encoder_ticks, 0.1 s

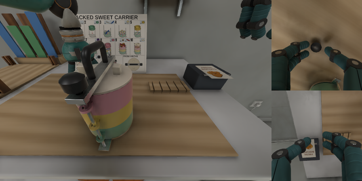R joints 93 78 -71 115 104 -90 -31, 403 -249 222, 0 0 -100, 2 100 0, 24, tips 0 -21 145, 12 20 146, -12 20 147. L joints 79 50 -76 85 -95 79 -13, 511 188 40, 0 0 -100, 43 -90 0, 32, tips 0 25 146, 12 -24 147, -12 -24 147. Torso joints 484. Base. Head 0 37. Camera 195 0 233, 80 0 -60, 0 -100 0
3108,2933,1238,3354,3230,1023,1698,24,0,-21,145,12,20,146,-12,20,147,2952,2621,1178,3019,968,2945,1902,32,0,25,146,12,-24,147,-12,-24,147,484,0,0,2048,2047,2471

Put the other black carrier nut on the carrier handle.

3108,2933,1238,3354,3230,1023,1698,23,0,-21,145,12,19,146,-12,21,147,2939,2616,1176,3011,962,2930,1891,32,0,25,146,12,-24,147,-12,-24,147,484,0,0,2048,2047,2471
